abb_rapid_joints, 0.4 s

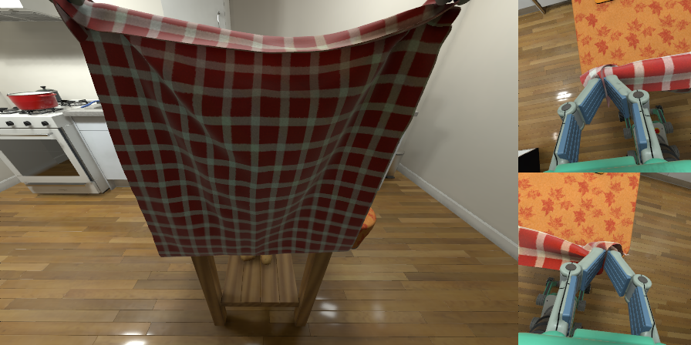R joints 158 37 86 109 -65 -95 72, 350 -176 1317, 66 0 -75, 0 -100 0, 3. L joints 158 37 87 110 -66 -96 73, 349 176 1317, 66 0 -75, 0 -100 0, 3. Torso joints 228. Base. Head 0 32. Camera 131 0 1254, 85 0 -52, 0 -100 0
T_ROB_R: MoveAbsJ [158.4,37.5,86.2,109.4,-65.3,-94.8,72.1], vmax, fine, tool0;
T_ROB_R: g_MoveTo 3.1;
T_ROB_L: MoveAbsJ [157.6,37.5,87.3,109.5,-65.9,-95.6,72.7], vmax, fine, tool0;
T_ROB_L: g_MoveTo 3.4;
Set_torso [228.2];
Set_base [0.0,0.0,0.0];
Set_head [0.1,31.5];

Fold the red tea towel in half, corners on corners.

T_ROB_R: MoveAbsJ [154.1,40.2,83.7,120.4,-65.3,-89.8,78.8], vmax, fine, tool0;
T_ROB_R: g_MoveTo 0.0;
T_ROB_L: MoveAbsJ [153.1,40.3,85.0,120.5,-65.8,-90.6,79.3], vmax, fine, tool0;
T_ROB_L: g_MoveTo 0.0;
Set_base [0.2,0.0,0.0];
Set_head [0.2,31.5];
